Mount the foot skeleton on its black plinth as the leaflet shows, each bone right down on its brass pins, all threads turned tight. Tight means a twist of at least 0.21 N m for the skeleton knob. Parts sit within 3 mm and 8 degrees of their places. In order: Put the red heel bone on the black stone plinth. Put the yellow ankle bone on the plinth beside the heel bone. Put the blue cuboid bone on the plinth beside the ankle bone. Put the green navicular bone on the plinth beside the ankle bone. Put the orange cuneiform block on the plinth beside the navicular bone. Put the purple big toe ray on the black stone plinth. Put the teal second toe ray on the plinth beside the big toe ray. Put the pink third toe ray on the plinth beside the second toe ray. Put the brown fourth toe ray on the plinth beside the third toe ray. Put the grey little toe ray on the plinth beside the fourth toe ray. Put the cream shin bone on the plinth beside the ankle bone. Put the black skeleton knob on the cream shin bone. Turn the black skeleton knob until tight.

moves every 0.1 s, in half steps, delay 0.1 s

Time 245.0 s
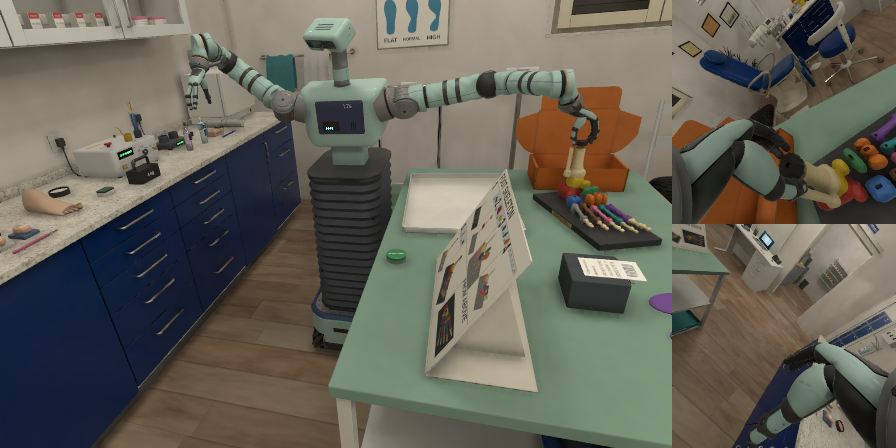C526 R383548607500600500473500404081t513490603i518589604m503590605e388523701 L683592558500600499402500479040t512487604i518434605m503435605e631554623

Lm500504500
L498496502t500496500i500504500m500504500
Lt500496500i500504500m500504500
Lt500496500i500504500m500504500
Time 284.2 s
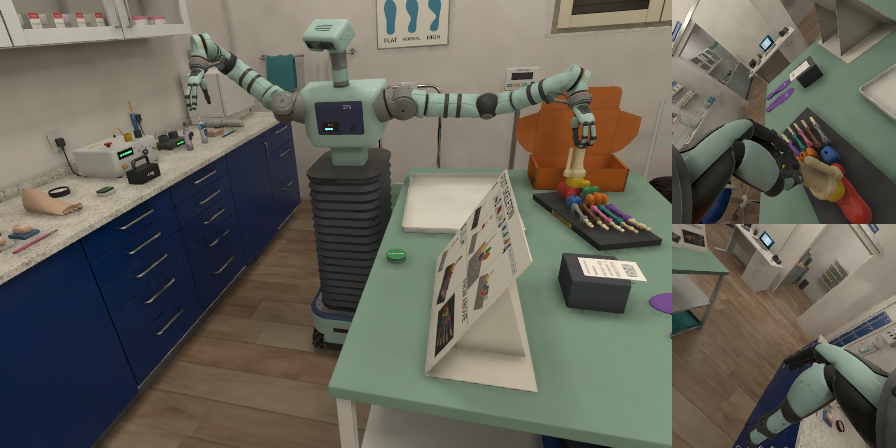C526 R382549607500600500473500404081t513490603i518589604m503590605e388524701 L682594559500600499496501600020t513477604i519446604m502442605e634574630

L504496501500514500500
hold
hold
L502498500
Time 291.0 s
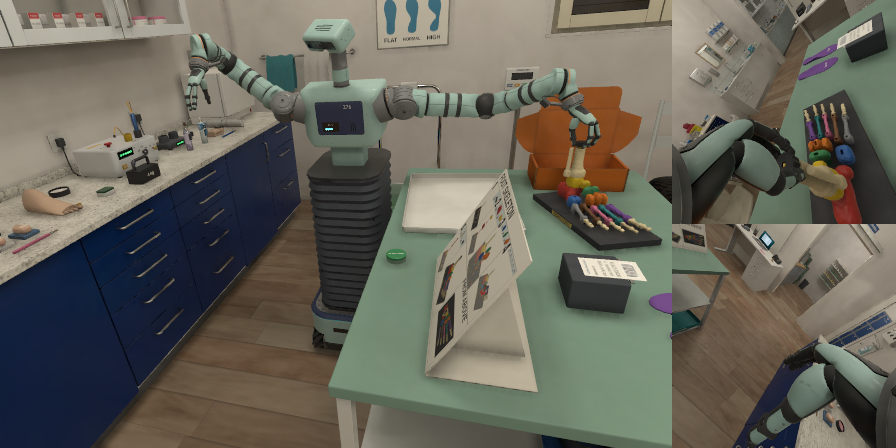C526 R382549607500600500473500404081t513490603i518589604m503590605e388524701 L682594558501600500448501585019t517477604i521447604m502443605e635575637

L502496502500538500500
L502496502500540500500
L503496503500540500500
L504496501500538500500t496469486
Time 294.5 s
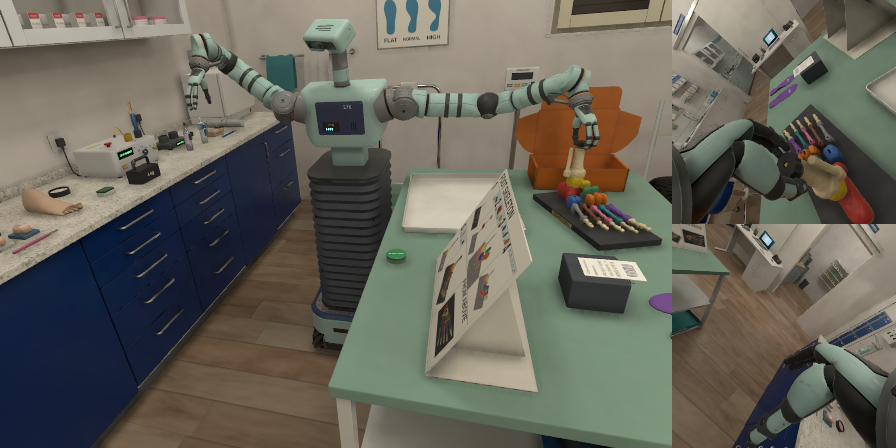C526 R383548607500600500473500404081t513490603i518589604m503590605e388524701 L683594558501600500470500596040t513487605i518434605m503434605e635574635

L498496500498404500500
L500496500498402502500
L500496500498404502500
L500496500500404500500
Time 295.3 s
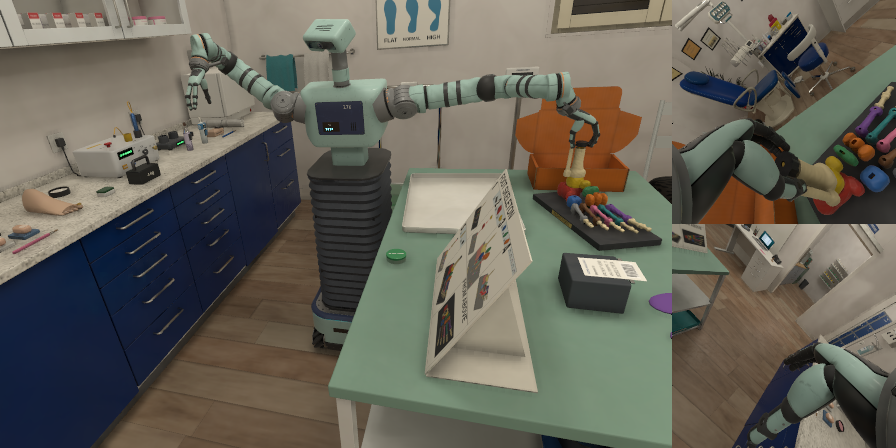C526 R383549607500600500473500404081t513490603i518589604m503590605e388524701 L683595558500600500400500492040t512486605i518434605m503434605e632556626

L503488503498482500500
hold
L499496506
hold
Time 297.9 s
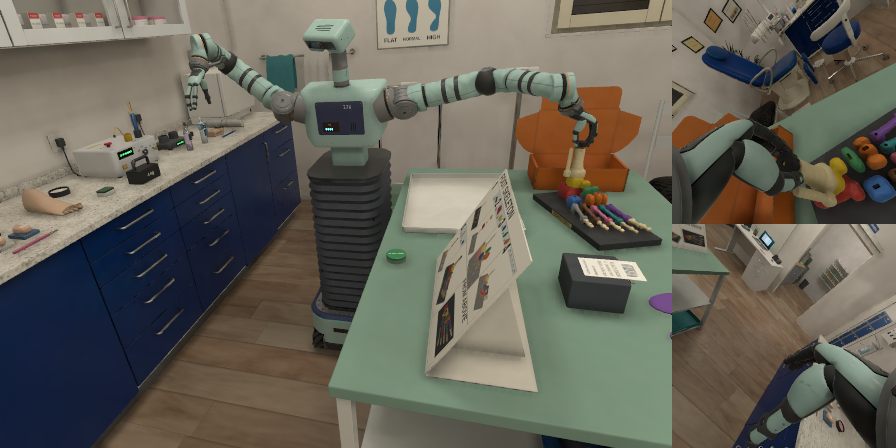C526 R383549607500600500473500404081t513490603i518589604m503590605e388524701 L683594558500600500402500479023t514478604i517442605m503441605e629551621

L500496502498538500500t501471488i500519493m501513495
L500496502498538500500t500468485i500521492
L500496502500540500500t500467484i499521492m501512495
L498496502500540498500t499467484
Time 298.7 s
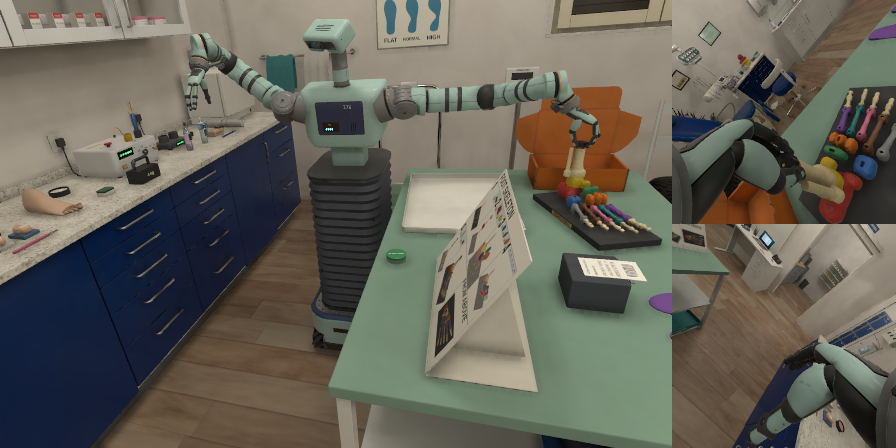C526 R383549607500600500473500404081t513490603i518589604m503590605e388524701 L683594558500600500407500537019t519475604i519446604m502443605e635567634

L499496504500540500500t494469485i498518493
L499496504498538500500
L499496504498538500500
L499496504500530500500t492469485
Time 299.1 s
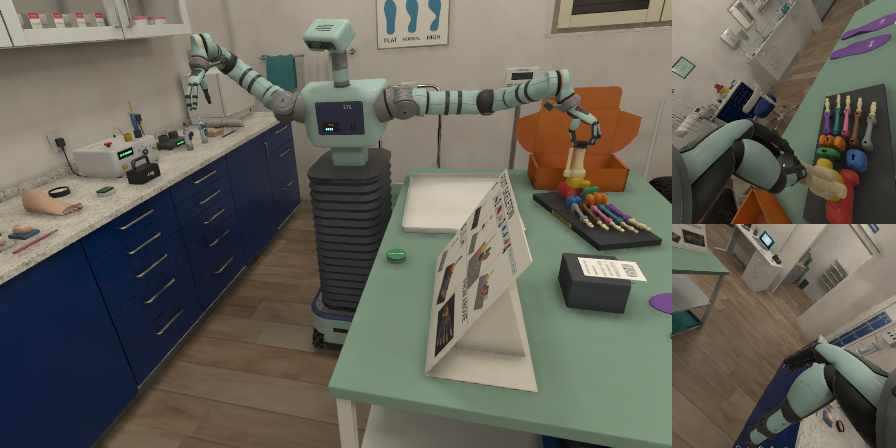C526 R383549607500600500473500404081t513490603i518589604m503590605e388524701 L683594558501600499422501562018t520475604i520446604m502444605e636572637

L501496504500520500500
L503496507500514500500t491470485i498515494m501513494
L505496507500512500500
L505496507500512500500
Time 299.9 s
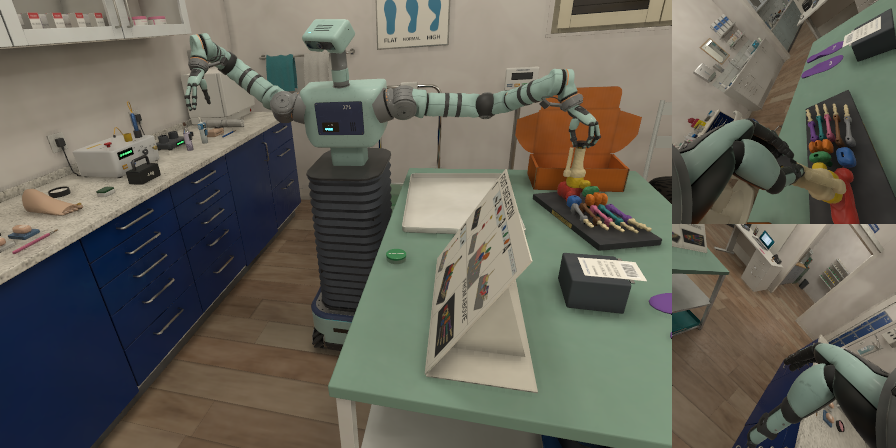C526 R382549607500600500473500404081t513490603i518589604m503590605e389524701 L682594557501600499443501583014t518473603i517449604m504443605e635575638

L508498510500518500500t489473486i500513494
L508496510500514500500
L508498510500512502500t489475487i500512495m500515494
L508498508502512502500t490478488i499507497m500517493
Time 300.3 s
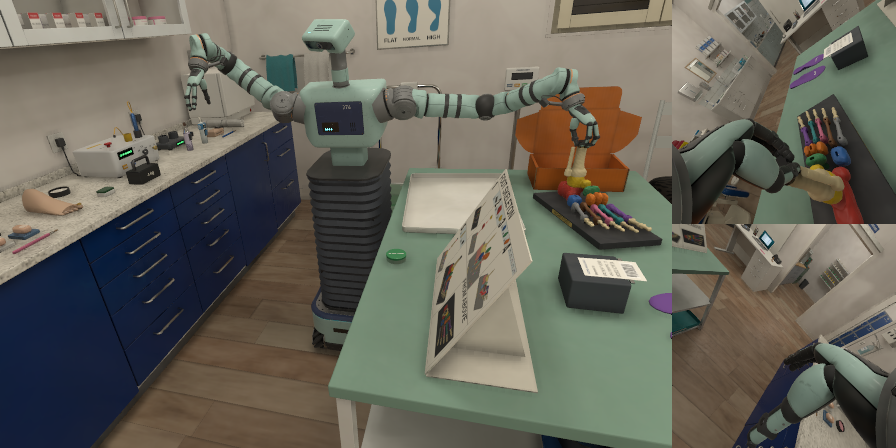C526 R382549607500600500473500404081t513490603i518589604m503590605e389524701 L682594557501600498457502590008t517468602i518454602m504442605e635576636

L508498508502514500500
L508498510502524500500t501473486i499512495m500516495
L508498510502534500500
L508500508500538500500
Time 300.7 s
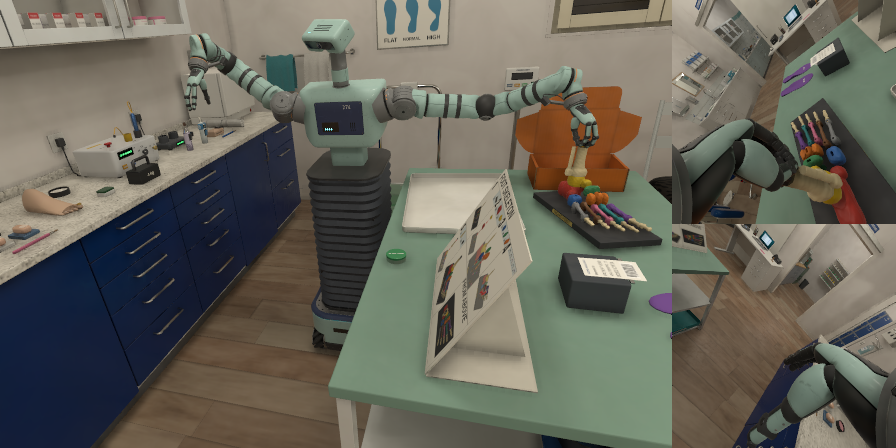C526 R382549607500600500473500404081t513490603i518589604m503590605e389524701 L681594558500600499471501596002t518464601i517456601m503442605e635576635

L508500508500538500500t499478487i500512494m501518493
L508500508502538500500t498479488i499514494
L508500508502534500500t497480488m501517494
L508498508500520500500t495480488i493514493
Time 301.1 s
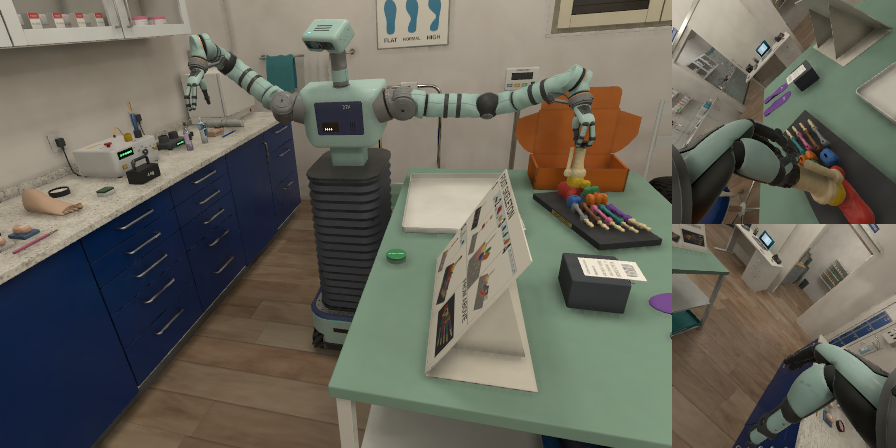C526 R382549607500600500473500404081t513490603i518589604m503590605e389524701 L681594558500600499500501600000t523459599i525454603m503446605e634574629

Lt495480488i492515493m502516494
Lt495480488m502516493
Lt495480488i495518491m502517493
L508500510502500500500t496485490i501520490
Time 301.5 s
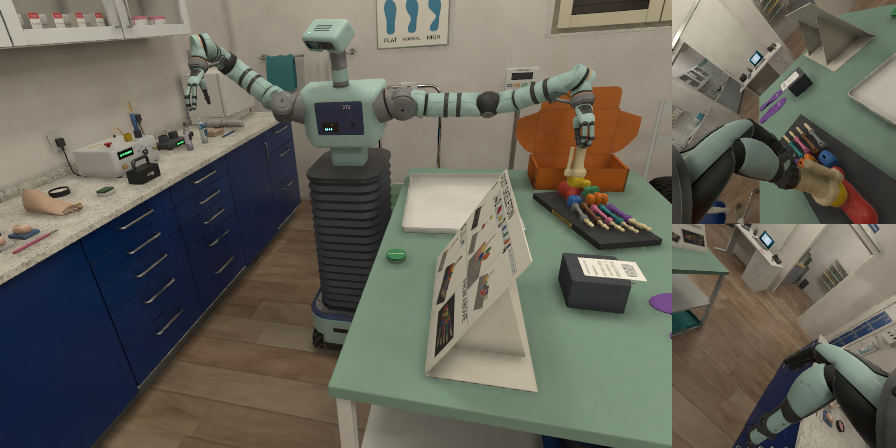C526 R382549607500600500473500404081t513490603i518589604m503590605e389524701 L681594557500600499506501600000t522450595i515452604m503449606e633572626

Lt497490494
L504498511t495495498i500516493m500512495
L496498507t491508505i500506498m500505497
L497498505t489520508i499497501m499500499
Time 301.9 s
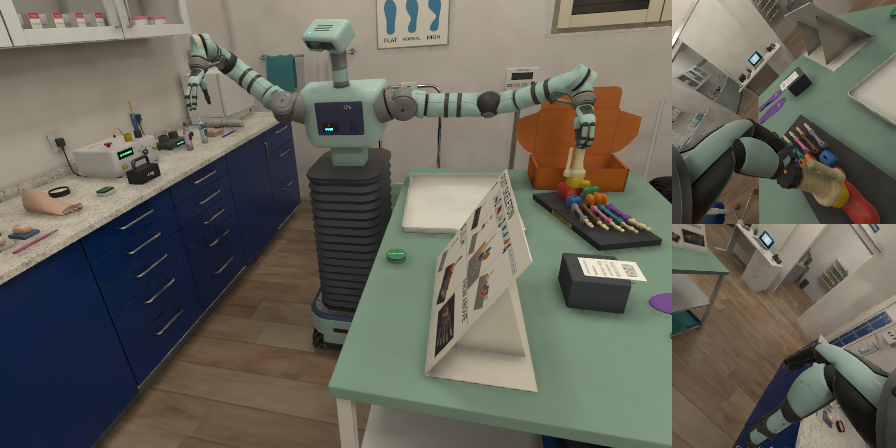C526 R383549607500600500473500404081t513490603i518589604m503590605e389524701 L681594557500600499506501600000t526451596i519453604m504449606e633572626

L499498506t489522507i499495501m500499499
L499490506t488522507
L503482507t486524507m500500499
L506478508t487523506
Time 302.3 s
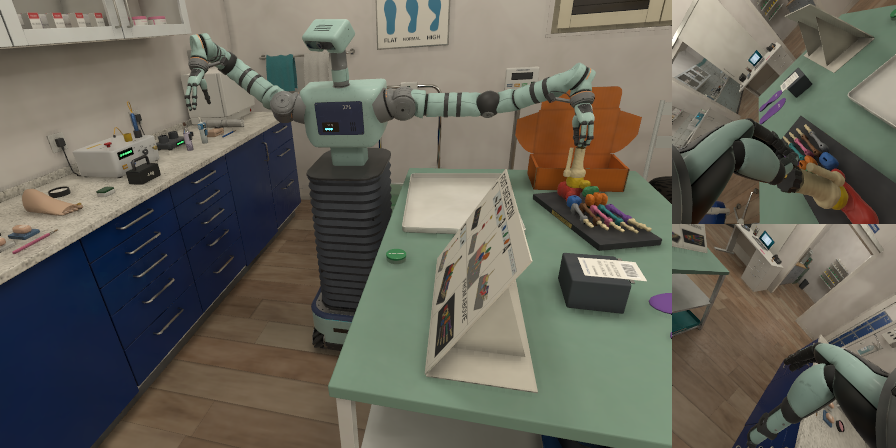C526 R382549607500600500473500404081t513490603i518589604m503590605e389524701 L680592557500600499506501600000t522461600i518449605m504448605e633572626

L506474508t485522504
L507478506t484518502
L503480503t493504500
L498484500t503493499
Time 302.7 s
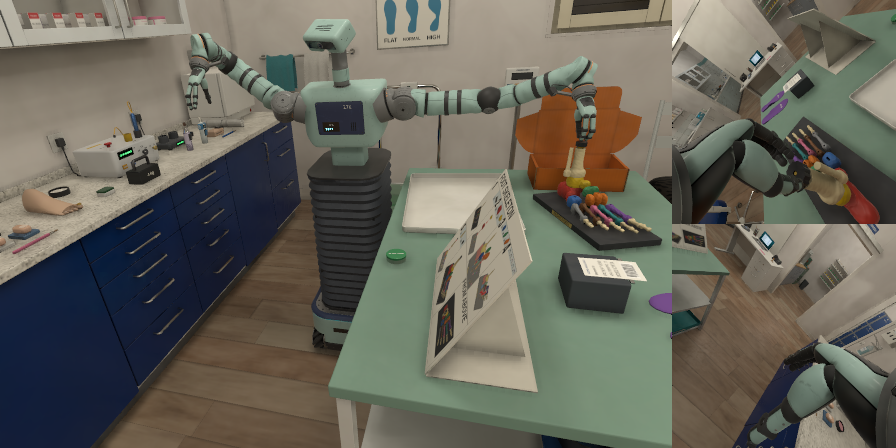C526 R383548607500600500473500404081t513490603i518589604m503590605e388524701 L682588558500600499506501600024t507484605i518448605m504448605e633567625

L496488499t506493499i500497500m500497500
L496490501t505500499i500491500m500491500
Lt502509500i500486501m500486501
Li500489500
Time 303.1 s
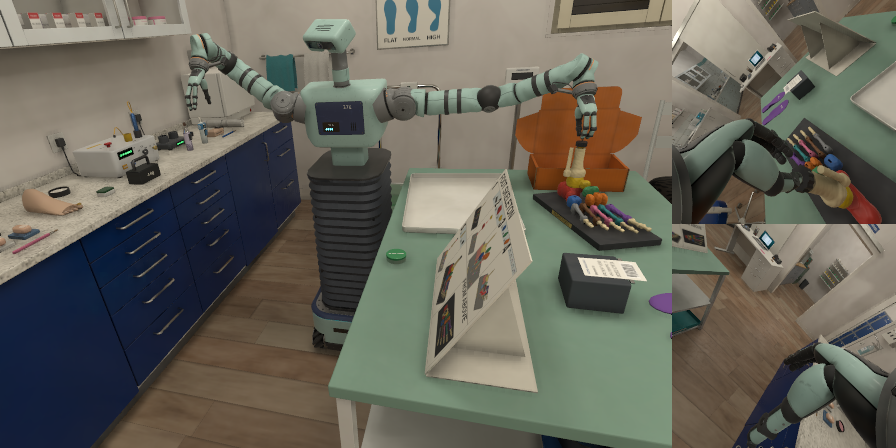C526 R383549607500600500473500404081t513490603i518589604m503590605e388524701 L681586557500600499506501600024t512479604i518442605m504442605e633566624

L501496504m500494500
hold
hold
hold
hold
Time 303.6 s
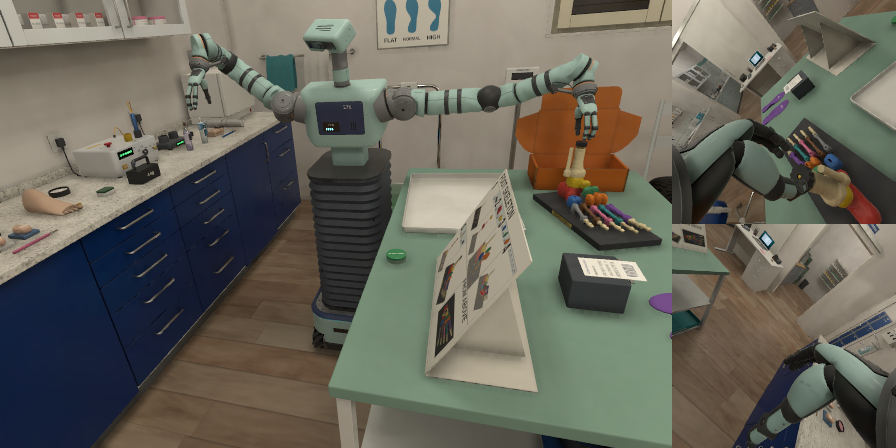C526 R383549607500600500473500404081t513490603i518589604m503590605e388524701 L681586557500600499506501600041t512487605i518434605m504434605e633566624

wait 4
L499494504
hold
L499496504
hold
hold
L501498504
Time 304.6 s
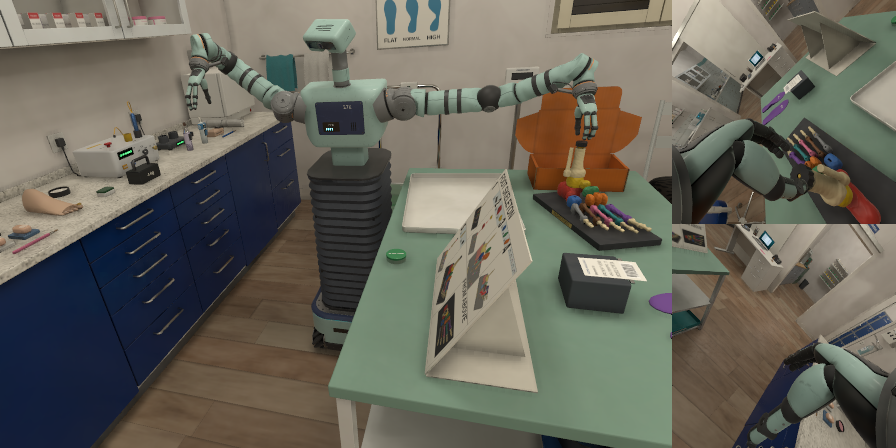C526 R383549607500600500473500404081t513490603i518589604m503590605e388524701 L681586557500600499506501600041t512487605i518434605m504434605e633566624

L503502507
L502504509498500500500
L504504509
L503506507
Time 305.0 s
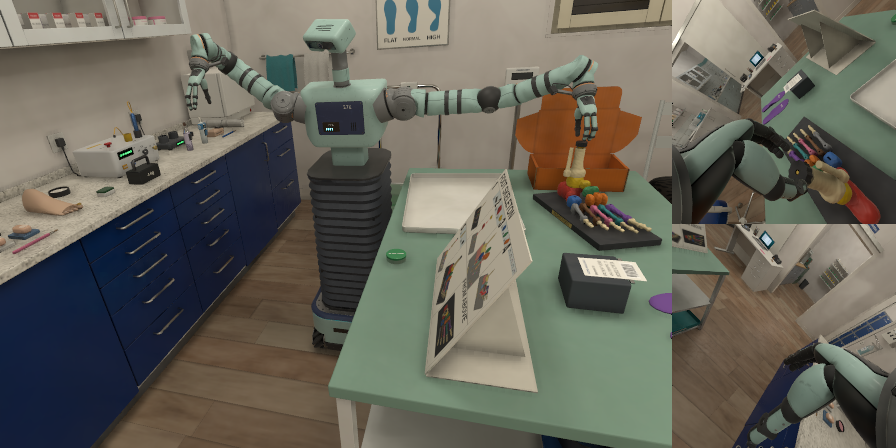C526 R383549607500600500473500404081t513490603i518589604m503590605e388524701 L682588558500600499506501600041t512487605i518434605m504434605e633568625

L499506504
L498506502
L500506502
L499508504
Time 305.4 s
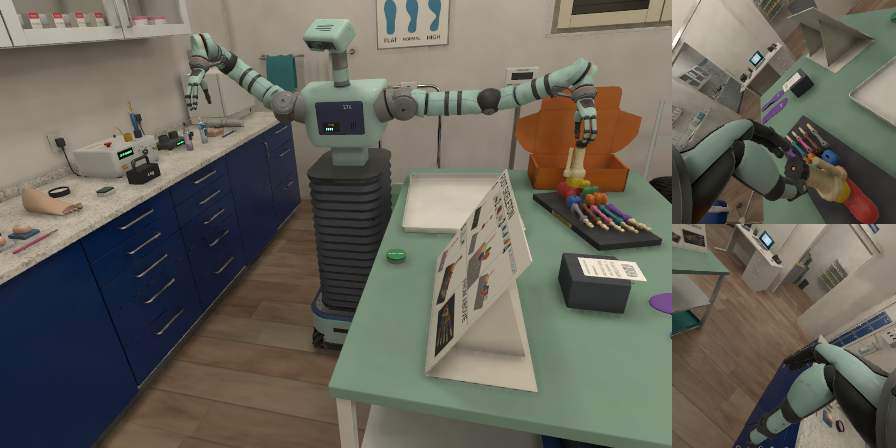C526 R383549607500600500473500404081t513490603i518589604m503590605e388524701 L682590559500600499506501600041t512487605i518434605m504434605e633569625

L499508504
L500506502
L500506502
L497506503
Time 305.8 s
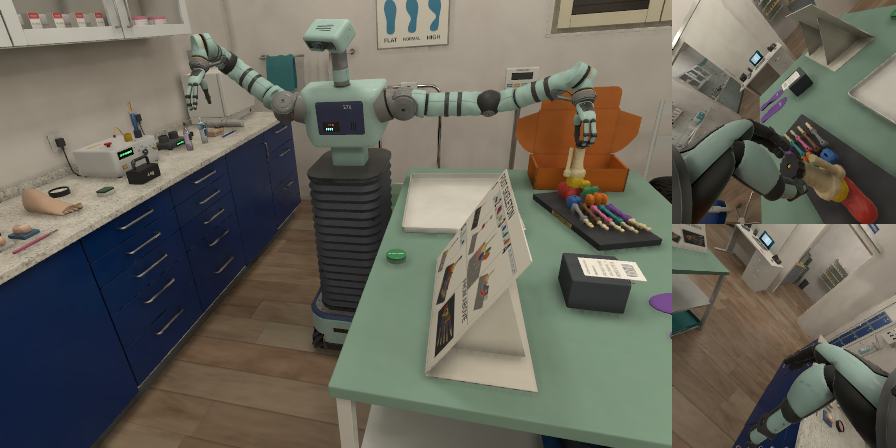C526 R383549607500600500473500404081t513490603i518589604m503590605e388524701 L683592559500600498506501600041t512487605i518434605m504434605e633571626

L497504503
L500502502
hold
hold
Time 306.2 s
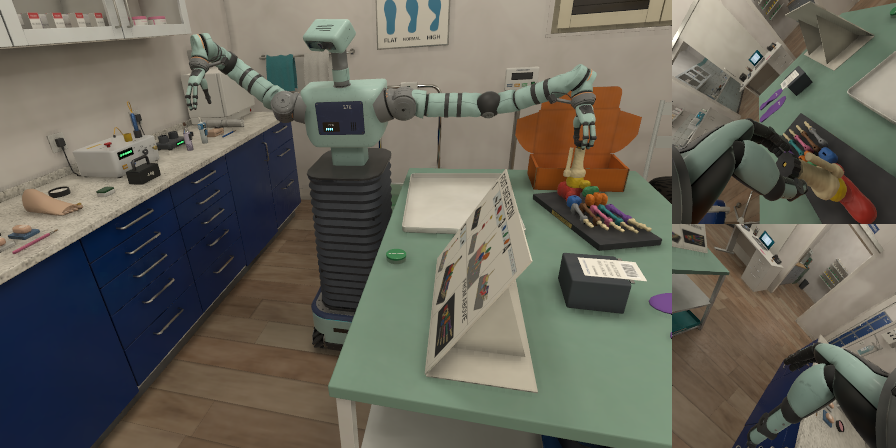C526 R383549607500600500473500404081t513490603i518589604m503590605e388524701 L682594559500600499506501600041t512487605i518434605m504434605e633572626

hold
L499496504500474500500
L500496502500446500500
L500494502498428500500
L498494502498418502500
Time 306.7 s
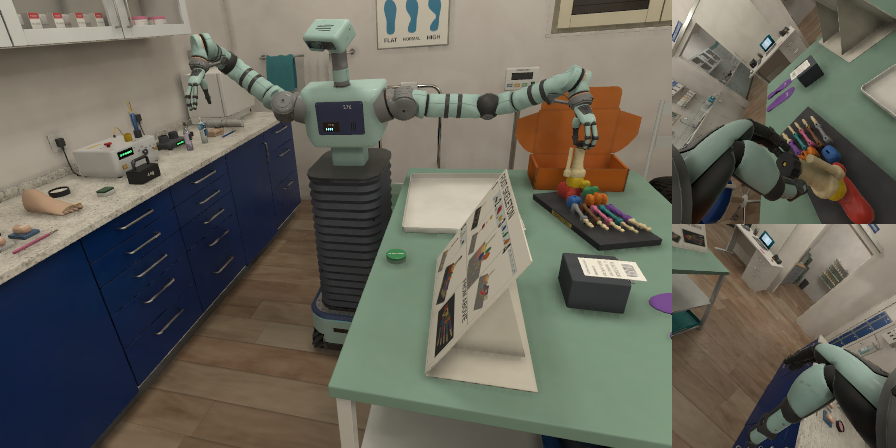C526 R383549607500600500473500404081t513490603i518589604m503590605e388524701 L683594558501600499485501599041t512487605i518434605m504434605e634575631

L498496502498414502500
L498496500498412502500
L498496500498412502500
L500496500500414502500
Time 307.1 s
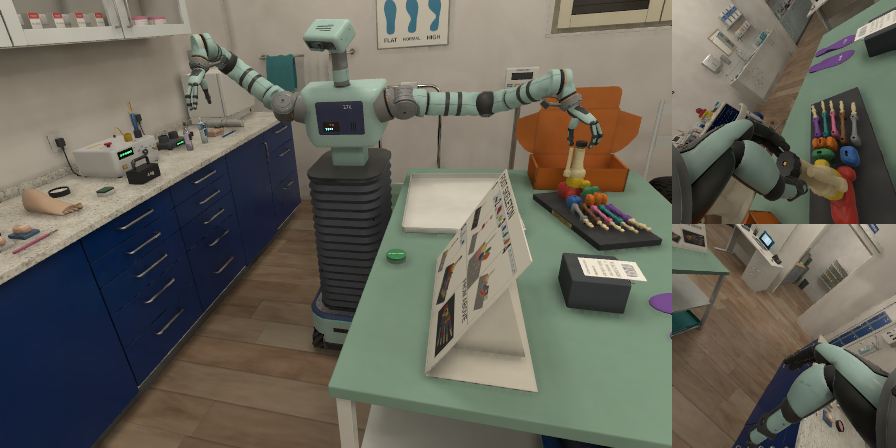C526 R383549607500600500473500404081t513490603i518589604m503590605e388524701 L683594558501600499423501564041t512487605i518434605m504434605e636571638

L500496500500424502500
L502494502498438500500
L501494504498464500500
L499494504
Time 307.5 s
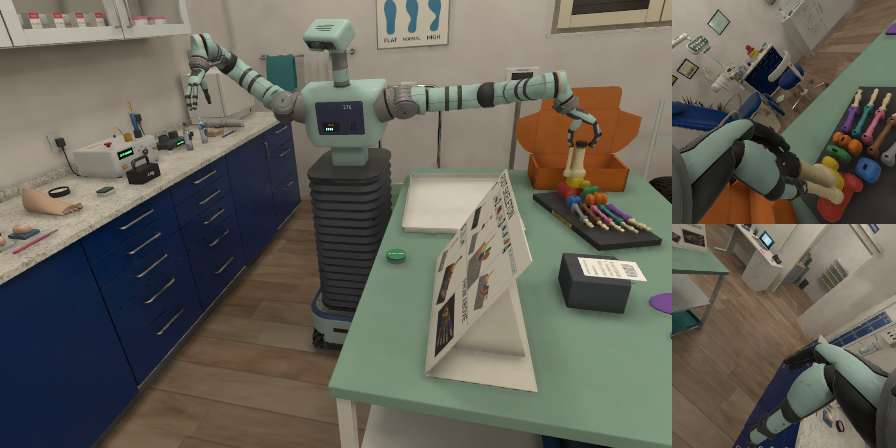C526 R383549607500600500473500404081t513490603i518589604m503590605e388524701 L683594558501600498402501520041t512487605i518434605m504434605e635564633

L499494504500498500500
L500496502
hold
Lt500496500i500503500m500502500
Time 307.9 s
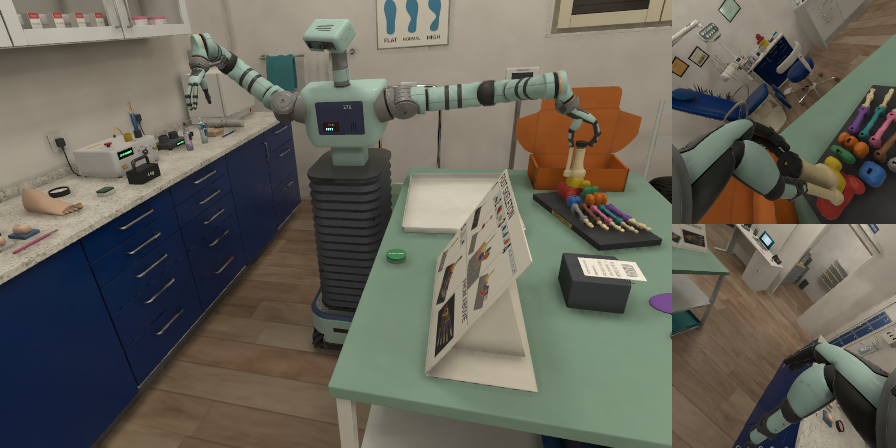C526 R383548607500600500473500404081t513490603i518589604m503590605e388524701 L683594558501600498401501514041t512487605i518434605m504434605e634563632

Lt500494500i500505500m500505500
hold
Lt500495500i500504500m500505500
Lt500495500i500504500m500505500
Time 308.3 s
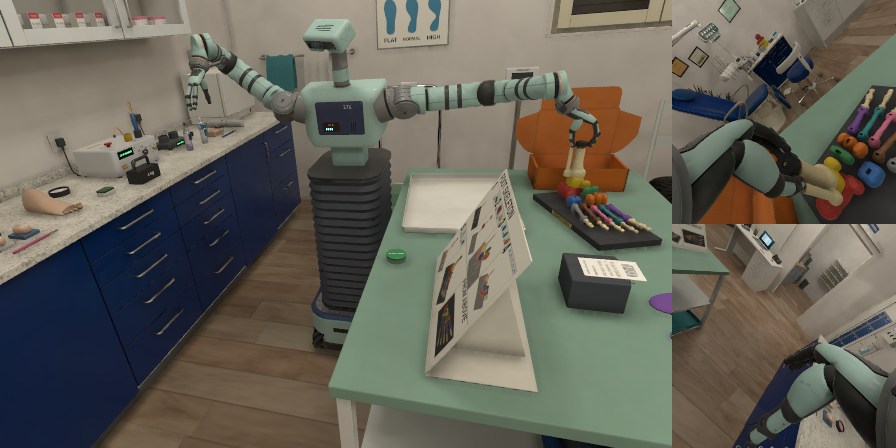C526 R383549607500600500473500404081t513490603i518589604m503590605e388524701 L683594558501600498401501514032t512483605i518438605m504438605e634563632

Lt500495500i500504500m500505500
Lt500500499i500504500m500499500
Lt500498499i500501500m500501500
Lt501484496i500508498m500505498
Lt503471490i499516495m500510497
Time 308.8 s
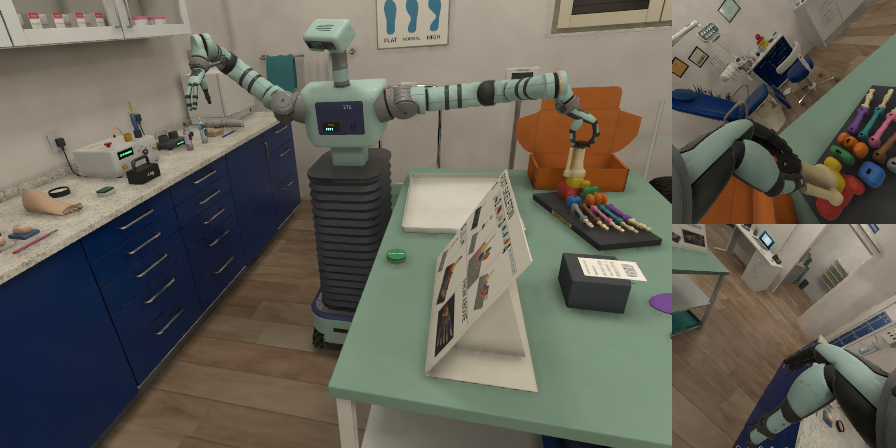C526 R383549607500600500473500404081t513490603i518589604m503590605e388524701 L683594558501600498401501514024t513478604i518443605m503441605e634563632

Lt503473490
Lm501510497
hold
Li499516495
hold
Lt503471489i499518494m500511496
Lt503469487i499519493m500512495
hold
L499496504500502500500t504468486i500520493
L499496504500510500500t504465483i500522491m501513495
L499496504500520500500
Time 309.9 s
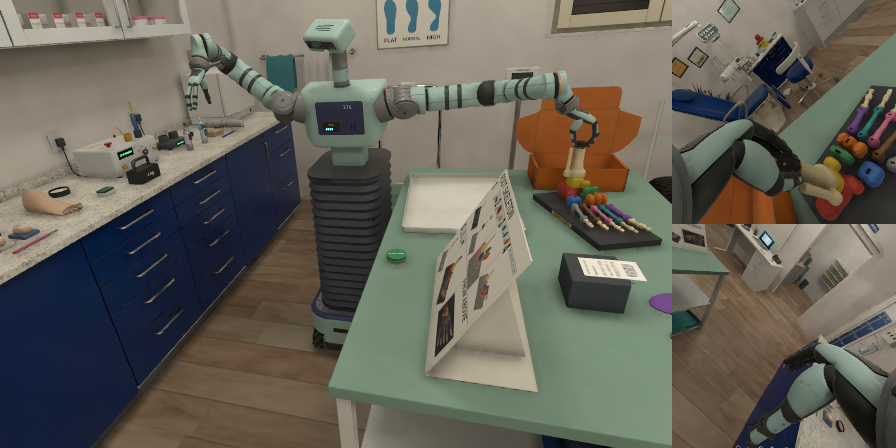C526 R383549607500600500473500404081t513490603i518589604m503590605e388524701 L683594558501600499401501515023t513478604i518443605m503442605e634563632

L500496502500526500500
L500496502500528500500
L498496502500528500500
L498496502498526500500
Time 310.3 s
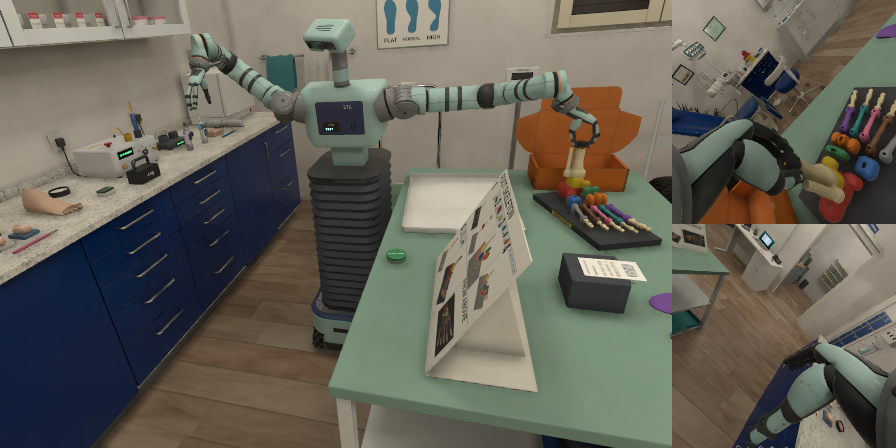C526 R383549607500600500473500404081t513490603i518589604m503590605e388524701 L683594558501600499406501535021t516477604i520443605m503443605e635568636

L500496502498520500500
L499496504500512500500t499467484i497520492
L499496504500508500500
L499496504500510500500
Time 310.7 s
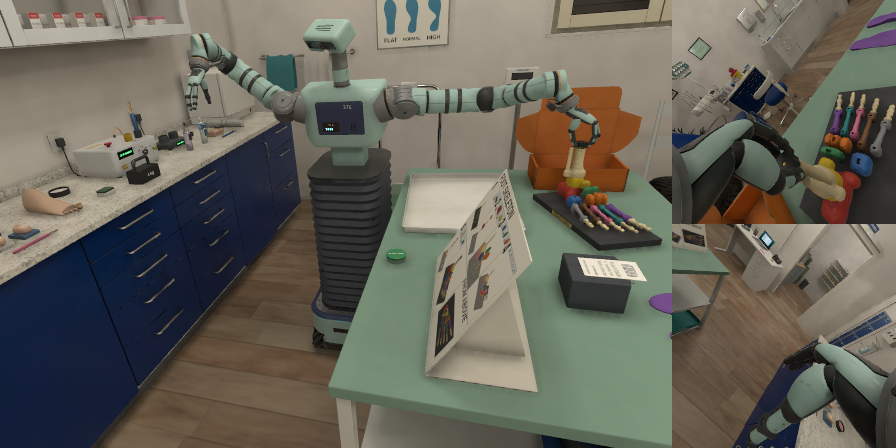C526 R383549607500600500473500404081t513490603i518589604m503590605e388524701 L683594558501600498411501546020t517476604i520445604m503442605e636569637

L499496504500510500500
L499496504500510500500t497468485m502513495
L499496504500516500500
L499496504500524500500e500504508
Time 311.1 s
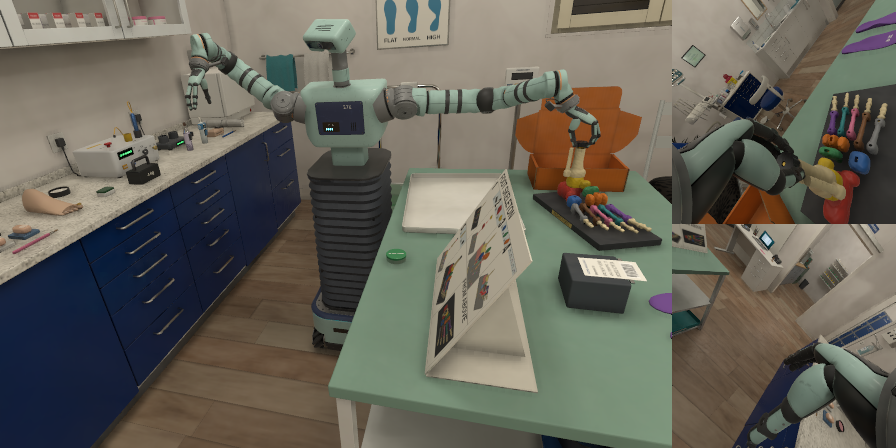C526 R383549607500600500473500404081t513490603i518589604m503590605e388524701 L682594558501600498414501552020t517476604i520445604m503442605e636571638

L499496504500520500500
L499496504500512500500t494468485
L499496504500510500500
L500496502500500500500
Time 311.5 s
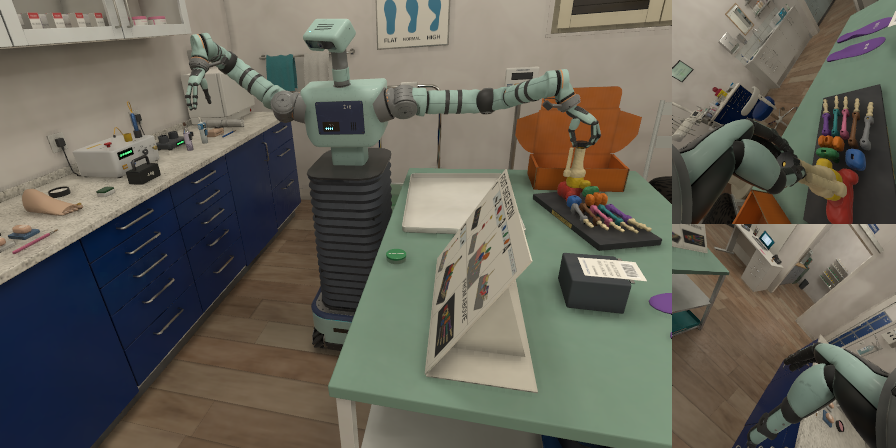C526 R383548607500600500473500404081t513490603i518589604m503590605e388524701 L683594558501600499422501562019t519475604i519445605m503442605e636571639

Lt492468485
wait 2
L499496504
Lt494469485i498519492
Lt496485495i499509497m501506498
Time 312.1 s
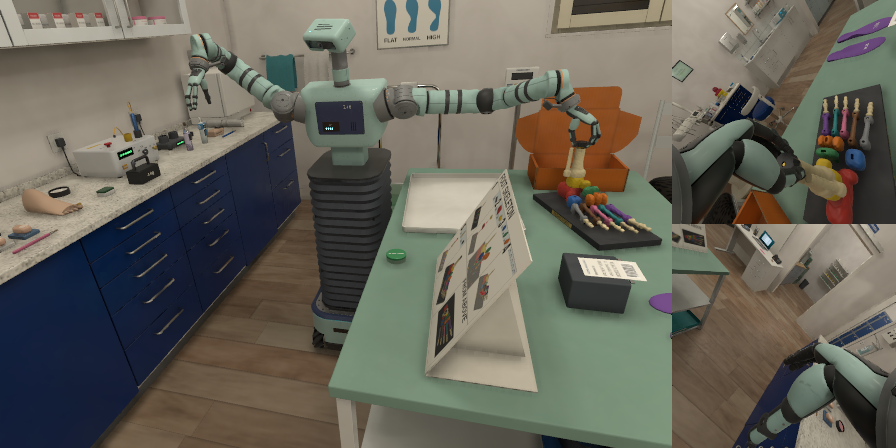C526 R383549607500600500473500404081t513490603i518589604m503590605e388524701 L682594558501600499421501562019t518476604i520445604m503442605e636571638

Lt500501500i499500500m500501500
Li500499500m500499500
Lt499502500i500499500m500499500
Lt499502500i500499500m500498500
Lt499503500i500497500m500497500
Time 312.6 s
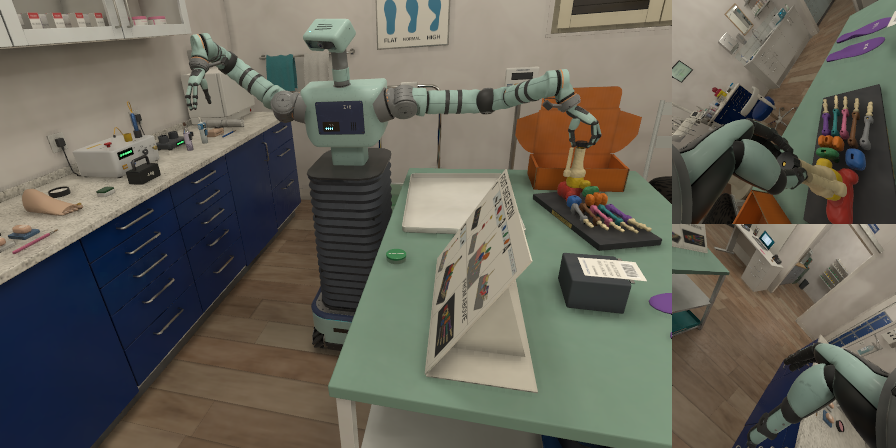C526 R383549607500600500473500404081t513490603i518589604m503590605e388524701 L683594558501600499421501562024t519478604i520442605m503440605e636571638

Lt496510500i499491500m500491500
Lt495509500i499491500m501493500
Lt495506500i499495500m501497500
Li499500500m500501500
